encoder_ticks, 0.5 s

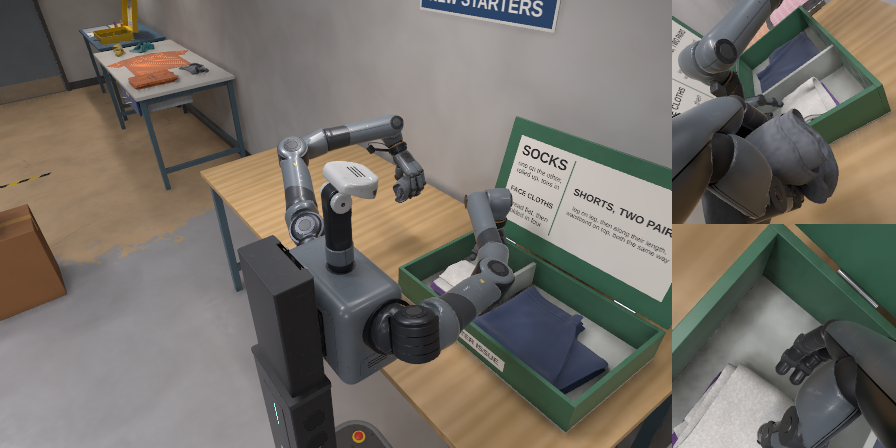R joints 83 10 -60 51 73 -94 53, 621 71 94, -58 0 -81, 81 1 -58, 51, tips 17 13 124, 27 80 124, 6 81 125, -16 81 121. L joints 114 93 -105 90 147 -78 -68, 534 338 254, 0 0 -100, -15 99 0, 25, tips 17 -27 123, 25 -68 124, 6 -68 124, -14 -63 121. Torso joints 571. Base. Camera -377 -724 1076, 42 71 -56, 84 -54 -6
2988,2167,1364,2630,2882,984,2653,51,17,13,124,27,80,124,6,81,125,-16,81,121,3341,3101,851,3077,3717,1164,1271,25,17,-27,123,25,-68,124,6,-68,124,-14,-63,121,571,0,0,2048

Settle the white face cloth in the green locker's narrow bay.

2983,2158,1361,2616,2880,989,2646,52,17,13,124,27,80,124,6,81,125,-16,81,121,3342,3101,851,3078,3716,1164,1272,24,17,-27,123,25,-68,124,6,-67,124,-14,-63,121,571,0,0,2048
